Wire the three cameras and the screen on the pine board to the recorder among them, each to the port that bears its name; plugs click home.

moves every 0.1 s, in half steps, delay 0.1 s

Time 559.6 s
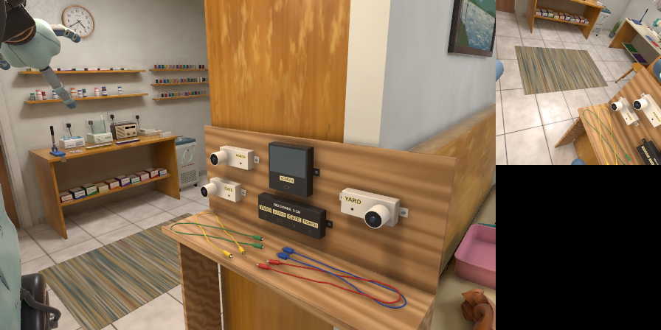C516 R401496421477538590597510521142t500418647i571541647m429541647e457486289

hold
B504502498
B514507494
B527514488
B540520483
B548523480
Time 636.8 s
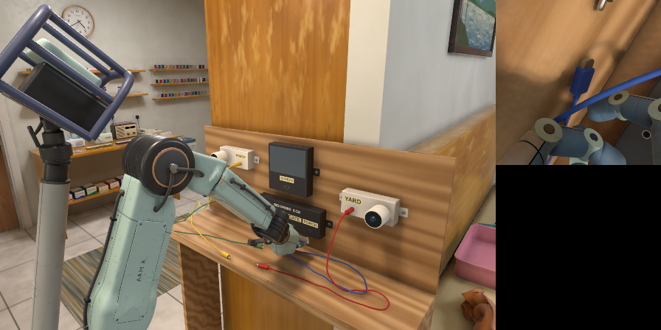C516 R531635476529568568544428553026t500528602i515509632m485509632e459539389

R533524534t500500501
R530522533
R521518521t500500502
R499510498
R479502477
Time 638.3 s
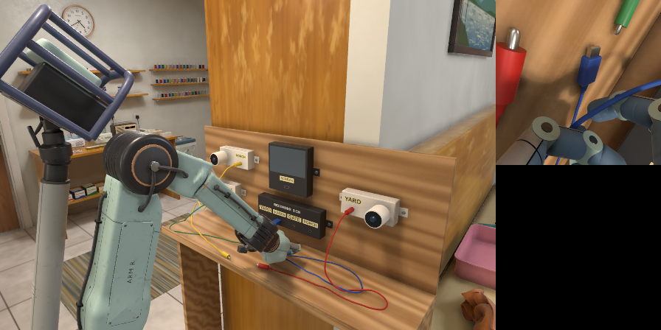C516 R523635468529567568544427553026t500528600i515509633m485509632e453536384

R501498502497480497500
R500498500497478497500t500500499
R500498500497478497500
R502498499497480497500
R500498500497480497500
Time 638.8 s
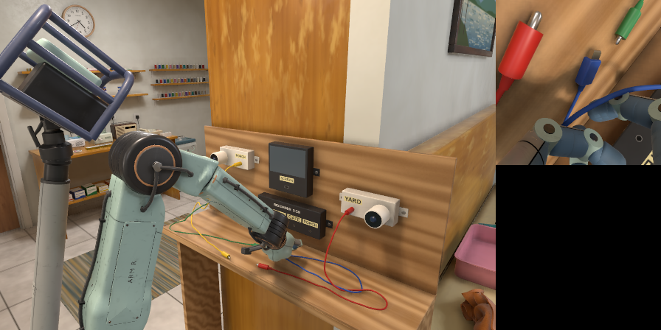C516 R523634468517569570531428563026t500528601i515509633m485509632e455537385

R500498500497478497500
R500498500497478497500t500500501
R500498500497480497500
R500498500497480497500t500500501
R500498500497480497500
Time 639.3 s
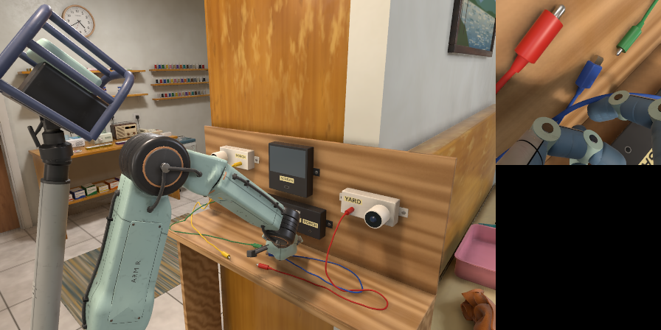C516 R523633468506570571516429569026t500528602i515509633m485509632e458538387

R501498502497480497500
R501498502497480497500t500500499
R500498500497478497500
R502498499497478497500t500500499
R502498499495480497500
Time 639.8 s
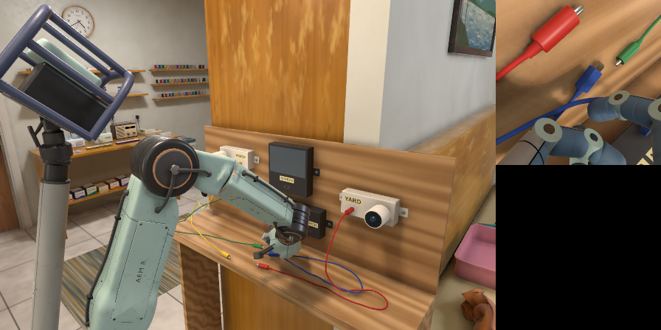C516 R523633468494572569500431573026t500528601i515509633m485509632e462540389

R501498502495480497500
R501498502497480497500t500500501
R500498500497478497500
R500498500497478497500
R500498500497480497500t500500501
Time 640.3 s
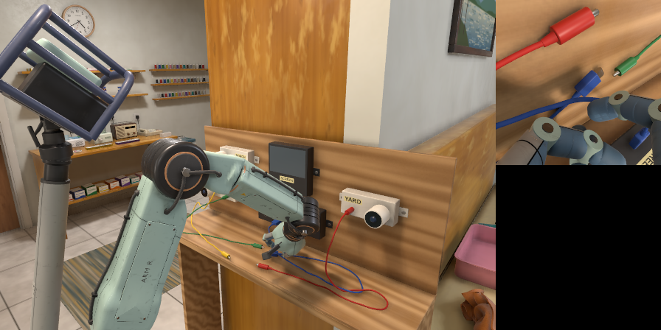C516 R523632468484575564484434573026t500528602i515509633m485509632e466542391

R501498502497480497500
R501498502497480497500t500500499
R499498502497478497500
R498498501497478497500
R500498500497480497500
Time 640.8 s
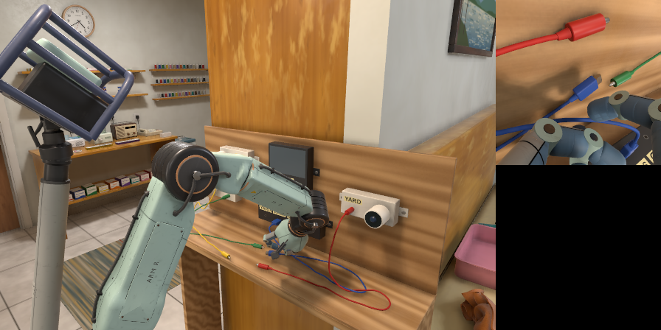C516 R522632468474578557467437570026t500528602i515509633m485509632e470544394

R500498500497480497500
R501498502497480497500t500500501
R501498502497480497500
R501498502497480497500
R500498500497480497500
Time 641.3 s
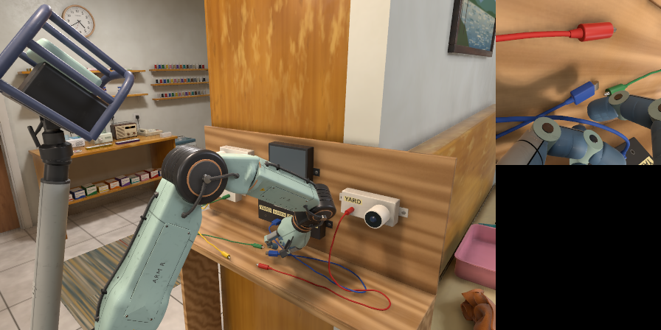C516 R522631468466580549452440564026t500528602i515509633m485509632e474546396

R499498502497480497500
R499498502497478497500t500500499
R501498502495478497500
R500498500495480497500t500500499
R500498500497480497500
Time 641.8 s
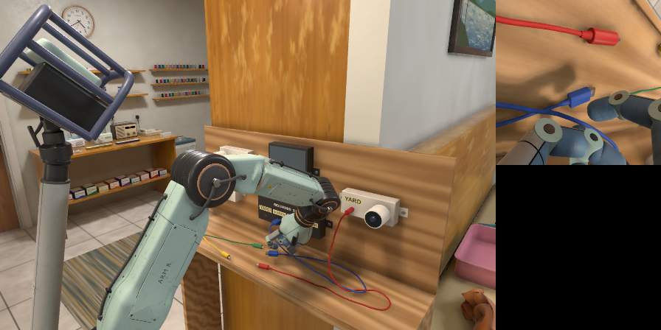C516 R522630468460583539438444555026t500528601i515509633m485509632e478549399

R499498502497480497500
Rt500500501
R500500500500496500500
hold
hold
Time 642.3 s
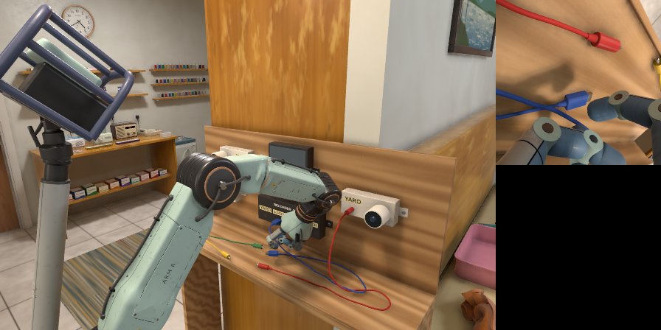C516 R521630468457584532431446548026t500528602i515509633m485509632e479551401

R500500500498492499500
R498498501497484497500t500500499
R499498502497480497500
R501498502497480497500
R501500502497480497500
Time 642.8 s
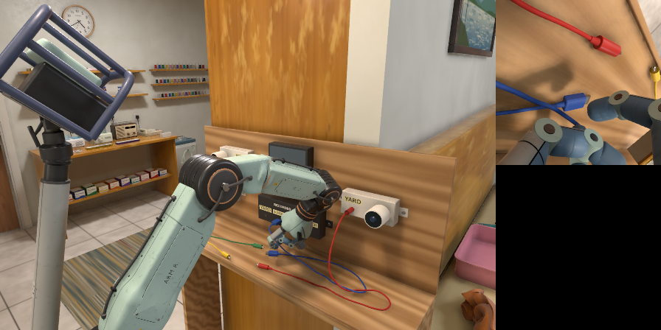C516 R521630468455585527425448542026t500528601i515509633m485509632e481553403

R499498502497482497500
Rt500500501
hold
Rt500500501
hold
R501502502
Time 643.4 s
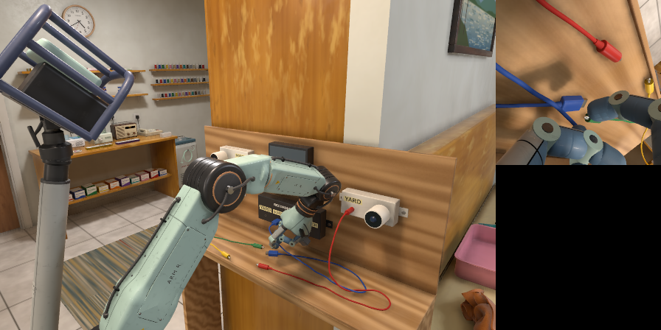C516 R521630468454587520420450534026t500528602i515509633m485509632e482555405

R503512510502500491500t500500499
R508524521503502482500
R508534527504504478500
R510540528504504478500
R507538519504502484500
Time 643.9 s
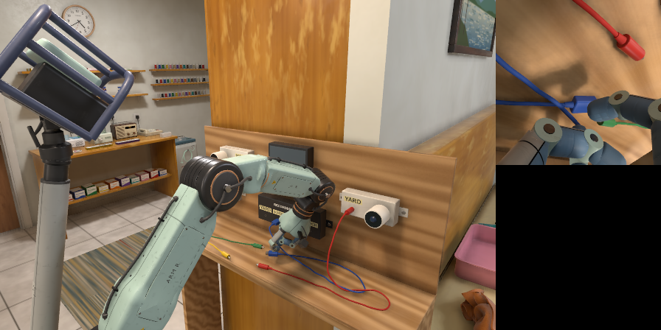C516 R523635472464591522416458534026t500528601i515509633m485509632e480554406

R503534510502502491500t500500501
R501520502
hold
hold
hold
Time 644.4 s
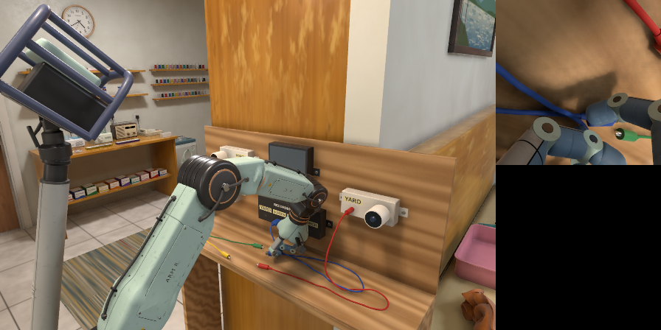C516 R524640475471593524413464534026t500528602i513509630m485511632e479554406

Rt500500499i491495502m508494502
Ri491495502m511492497
Ri491495502m511491496
Ri486492489m513490492
R502508499i485493486m513491491
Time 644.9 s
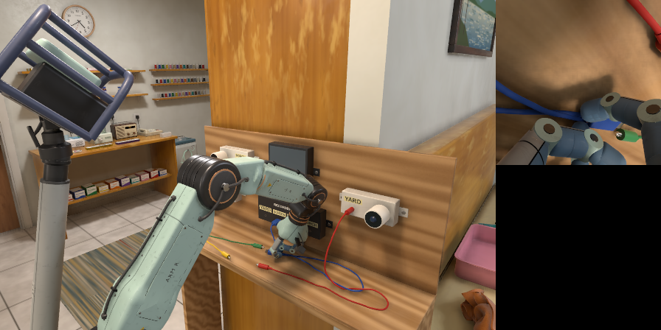C516 R524640475471593524413464534020t500528601i510505635m488509634e479554406

Rt500500501m513492491
Ri489497490m513491491
Ri490497491m513490489
Ri489497490m513490487
Ri488497489m514491487
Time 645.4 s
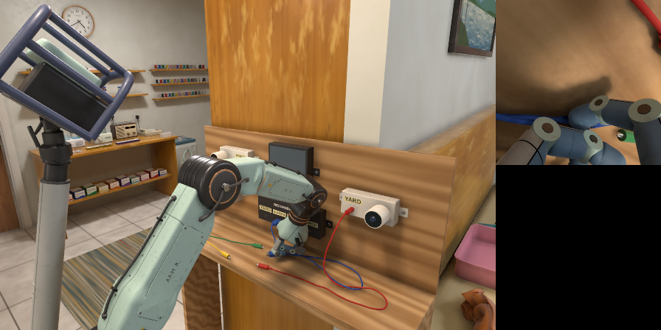C516 R524641475471593524413464534013t500528602i504497628m491505632e479554407

Rt500500499i488497489
Ri489498489
Ri488497489m514495489
hold
R495488491501504502500
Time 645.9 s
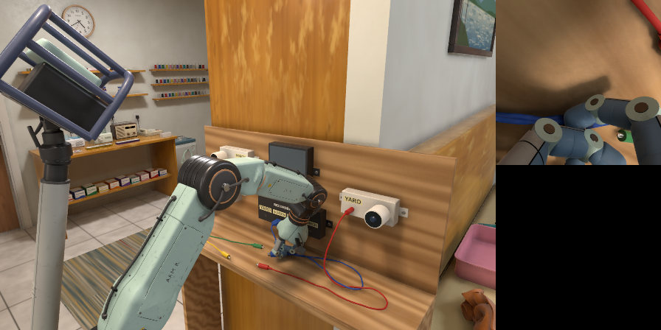C516 R524641475471593524413464534014t500528601i503494625m490501630e479554407

R490466480501510502500
R490444465499520502500
R493430452499530504500
R501434446502536506500
R512444440500538506500
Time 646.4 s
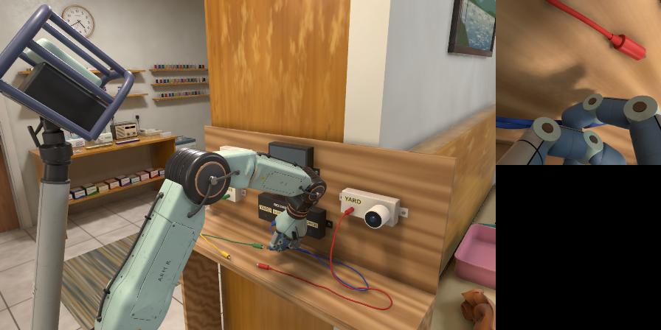C516 R522631469473592528419463546015t500528601i503492624m490499629e473547400

R519458443499536504500
R524470445499536504500
R528480446500538506500
R532490445499538504500
R533498449499538504500
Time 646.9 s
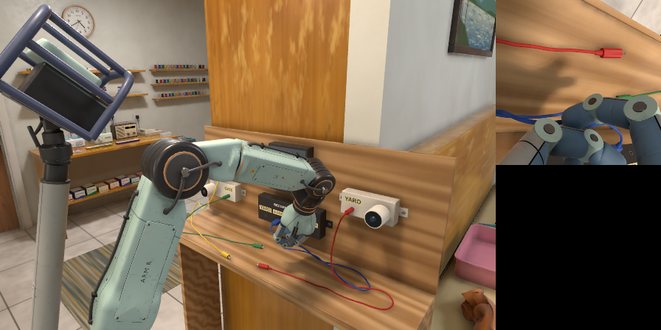C516 R528620453481591537443459571015t500528601i503492624m490499629e466541390

R535504448501538504500
R538512450501538504500
R536520452499538504500
R536532457499538504500
R534544459499538504500
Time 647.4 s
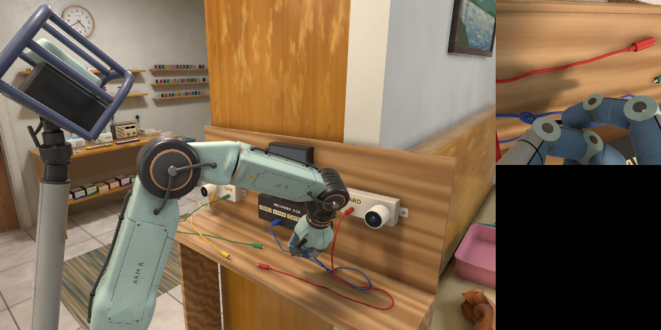C516 R538622440491590542473457586015t500528601i503492624m490499629e464540387

R528554467499536504500
R523562477501532504500
R515558485501524502500
R506546492498516501500
R501530498500510500500
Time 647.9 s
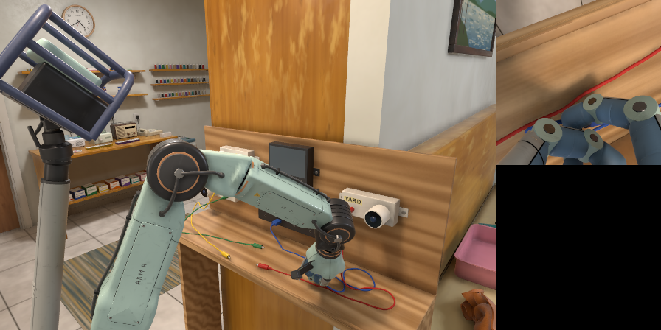C516 R545636432501590544501456590015t500528601i503492624m490499629e468541387

R500512500500504500500
R500502500
hold
Rt500500501i491500494m510498493
Ri515507512m488507504
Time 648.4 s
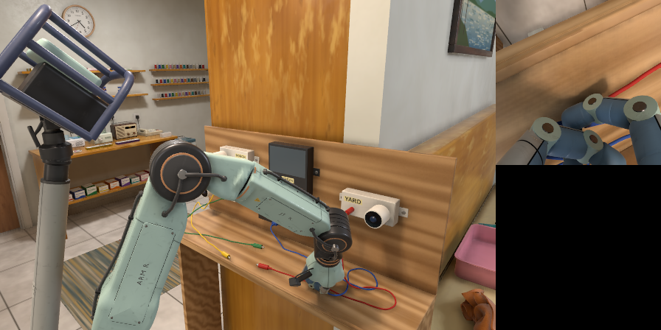C516 R545640432502590544506456590015t500528601i503492624m490499629e469541387

Rt500500499i515510513m487509507
Ri512515513m485513510
Ri514516510
Ri511514508m498504505
Rt500500501i512512507m499501505
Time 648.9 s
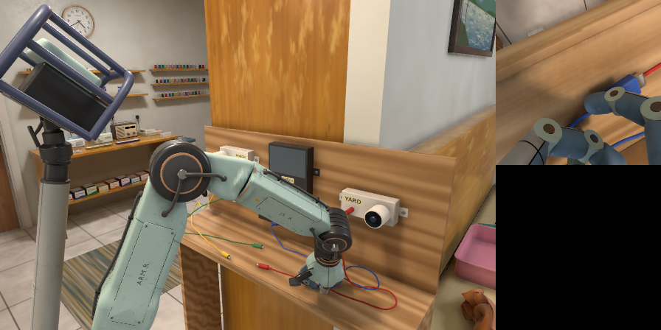C516 R545640432502590544505456590034t500528601i518508639m476512639e469541387

Ri511510505
Rt500500502i510505505m498500504
Ri508500504m498500502
Ri504494504m497500503
Ri499487502m496500503
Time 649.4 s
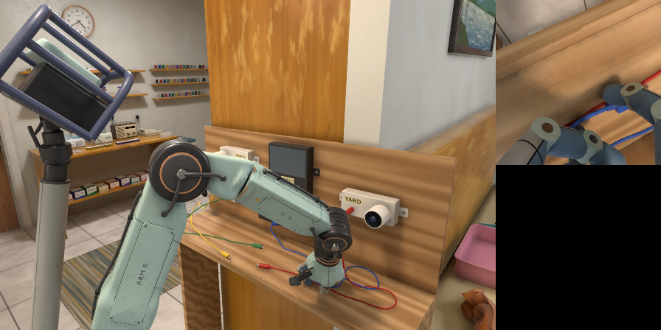C516 R545639432503590544505456590043t500528602i529517646m476513643e469541387

Ri495483499m498500501
Ri492479495m500500499
Rt500498502i493482493m498502499
R493498490t500474522i500502485m499503488
R480478474t500454529
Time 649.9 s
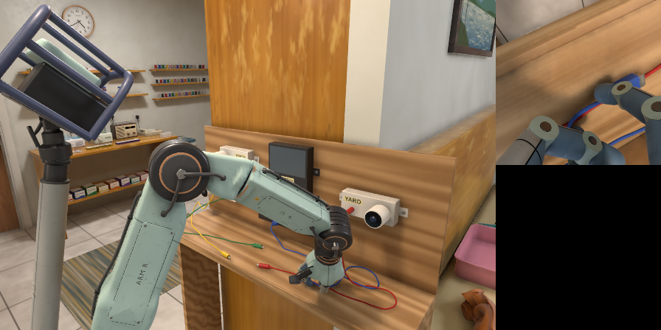C516 R545639432502590544506456589039t500527604i524508645m474513644e469541387

R479452471506500498500t500459524i503510490m501501490
R490436472516500498500t500475511i492499497m505498496
R506458486520498498500i493497499m508496499
R519498503520498498500t500505500i498499499m503498499
R519516509515500500500t500513496i494496495m508495495
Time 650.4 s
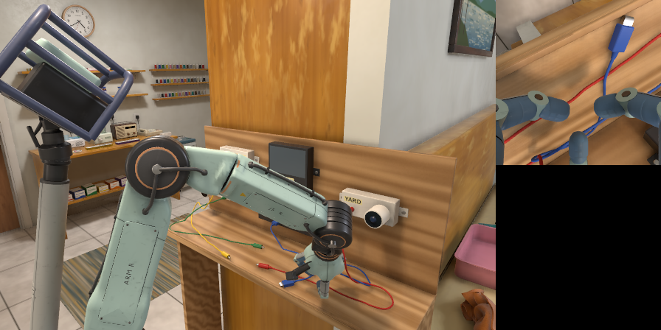C516 R543628426503584554505446584027t500482633i520512633m479512633e462538384

R509510504t500499500i496497500m504497500
Ri497498501m503498501
Rt500491502i498499502m501499502
Rm501500501
hold
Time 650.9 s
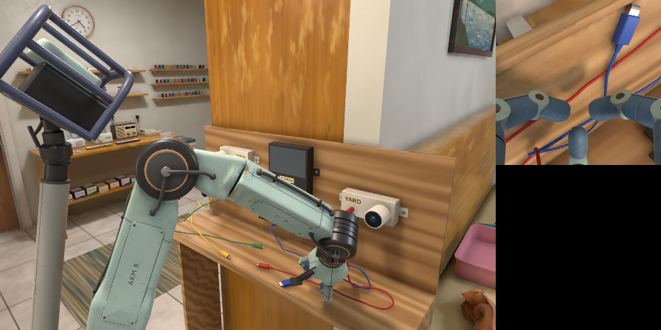C516 R545630427503582558505442582020t500482632i516509632m484509632e465539384

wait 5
Rt500511507
Rt500516501
Rt500522490
Rt500524483
Rt500523481
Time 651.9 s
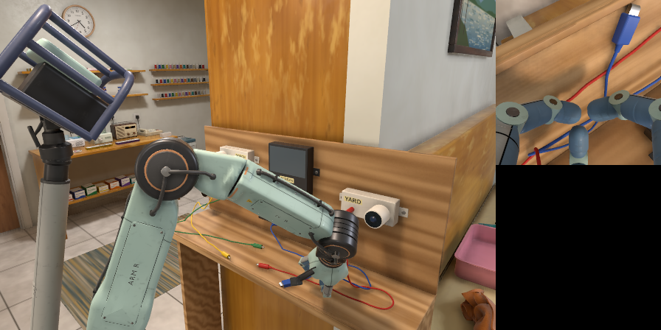C516 R545630427503582558505442582010t500497633i515509632m484509633e465539384

Rt500520480
Rt500516481
hold
hold
R491498496500510500500
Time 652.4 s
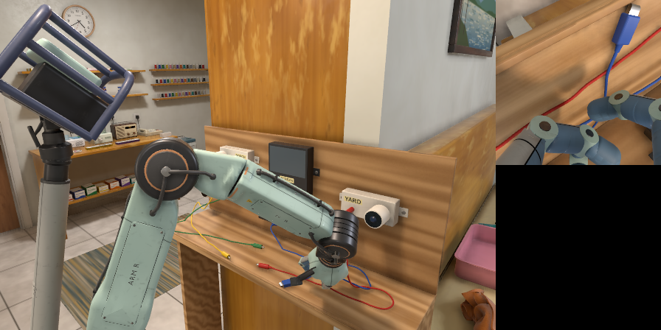C516 R545630427503582558505442582026t500527604i515509632m484509633e465539384

R480494495500522500500
R469492502500530500500
R465492510500534500500
R464492520500538500500
R463492531500538500500
